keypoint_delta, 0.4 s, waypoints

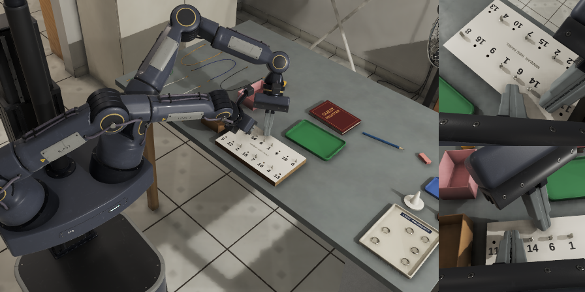R 139 927 1105, 48 74 47, 71 0 -71, 1. L 194 931 1087, -10 84 -54, -98 0 18, 0. Camera 1744, 3 68 74, 100 -4 0

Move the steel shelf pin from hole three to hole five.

R500491500504499497497499504 L500505499499501502499502502
